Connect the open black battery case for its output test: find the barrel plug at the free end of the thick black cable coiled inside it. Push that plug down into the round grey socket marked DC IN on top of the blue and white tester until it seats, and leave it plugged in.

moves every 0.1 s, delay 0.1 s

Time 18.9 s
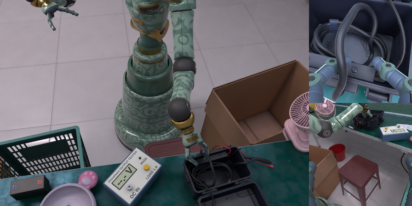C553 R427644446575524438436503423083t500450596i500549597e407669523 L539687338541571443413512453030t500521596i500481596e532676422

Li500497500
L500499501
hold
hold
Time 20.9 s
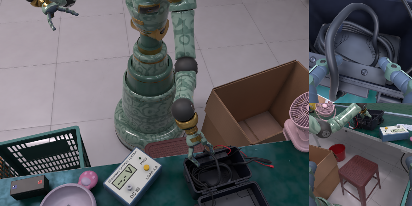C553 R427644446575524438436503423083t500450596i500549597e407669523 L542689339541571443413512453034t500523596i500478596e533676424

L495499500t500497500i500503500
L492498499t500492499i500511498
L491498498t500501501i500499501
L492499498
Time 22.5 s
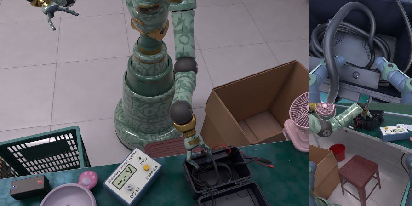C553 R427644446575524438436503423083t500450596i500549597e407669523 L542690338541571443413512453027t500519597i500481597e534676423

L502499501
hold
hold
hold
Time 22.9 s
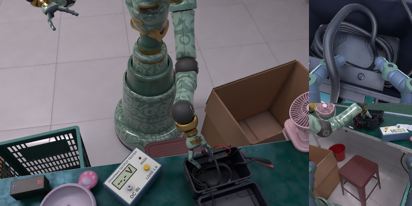C553 R427644446575524438436503423083t500450596i500549597e407669523 L542690337541571443413512453027t500519597i500481597e534676423

L501499501
L503499502
L505499503
L506499503
L507499503
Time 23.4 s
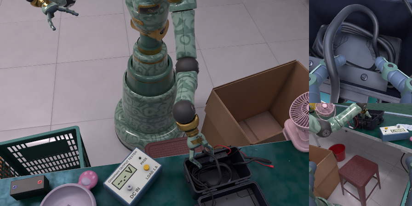C553 R427644446575524438436503423083t500450596i500549597e407669523 L544689338541571442413512453027t500519597i500481597e535676423

L507499503
hold
hold
hold
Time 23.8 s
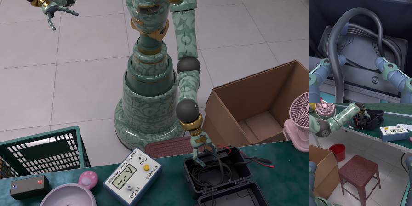C553 R427644446575524438436503423083t500450596i500549597e407669523 L545689339541571443413512453027t500519597i500481597e536676424

L503499503
L505498504
L505496506
L504494508
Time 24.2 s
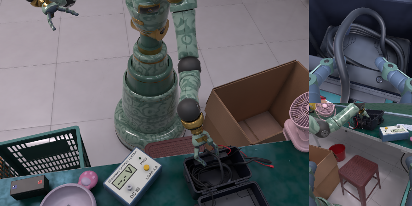C553 R427644446575524438436503423083t500450596i500549597e407669523 L547689340541571443413512453027t500519597i500481597e537677425

L501491509
L498489511
L494488515
L490488519499500500500
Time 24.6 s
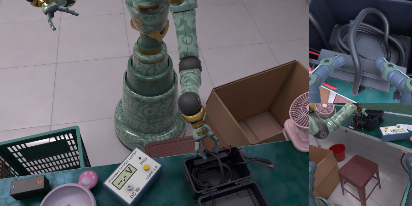C553 R427644446575524438436503423083t500450596i500549597e407669523 L546685345541571443413512453027t500519597i500481597e537679427

L488490523497500500500
L487495525495501500500e501513520
L488507520489502501500
L490518513484503501500
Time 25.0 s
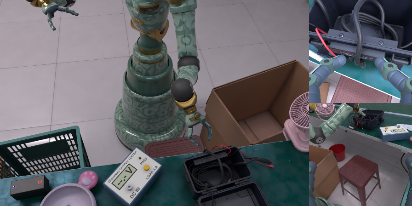C553 R427644446575524438436503423083t500450596i500549597e407669523 L540685354539563433412506454027t500519597i500481597e537684436

L492523509483503501500
L493523509483503501500
L493520508485502502500
L494517507487502502500
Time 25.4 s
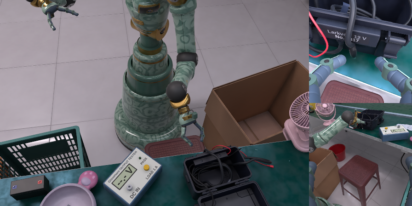C553 R427644446575524438436503423083t500450596i500549597e407669523 L537693357535548420410494457027t500519597i500481597e537690450

L496513505490502501500
L497510504493501500500e500502510
L499505502496501500500
L500501501
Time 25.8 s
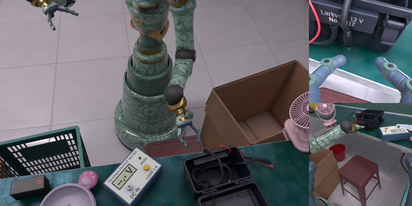C553 R427644446575524438436503423083t500450596i500549597e407669523 L535697358533539414409489460027t500519597i500481597e537691456

hold
hold
L507500496502500501500t500495500i500505500
L514502492504500502500t500494498i500508498
L517503490505500502500t500496500i500504500
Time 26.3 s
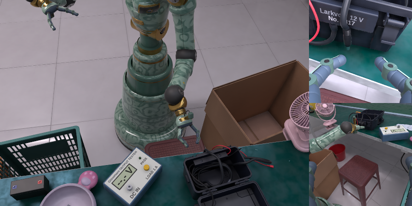C553 R427644446575524438436503423083t500450596i500549597e407669523 L537698357532541415409489460023t500517597i500483597e539691454

L517503489504500502500t500493498i500509497
L513504489503500502500t500501501i500499501
L509505489t500501501
L506505490t500503501
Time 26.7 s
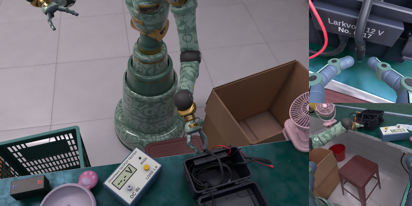C553 R427644446575524438436503423083t500450596i500549597e407669523 L543700352531547417409488459015t500514596i500487596e541689449

L504504492
L502502496
hold
hold
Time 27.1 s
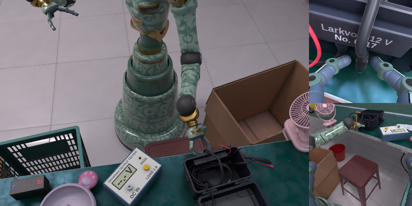C553 R427644446575524438436503423083t500450596i500549597e407669523 L544702349531547417409488459018t500515596i500486597e541688447

Lt500495500i500505500
L500499501
Lt500495500i500505500
L500499501t500496499i500506498
Lt500485492i500521488
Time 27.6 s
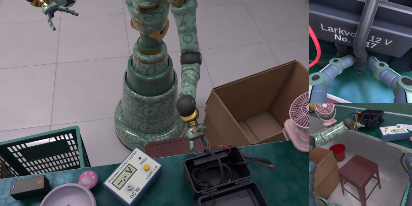C553 R427644446575524438436503423083t500450596i500549597e407669523 L544702349531547417409488459009t500510597i500490597e541688447

Lt500477484i500532475
Lt500476483i500532473
Lt500478485i500531475
Lt500486491i500522483
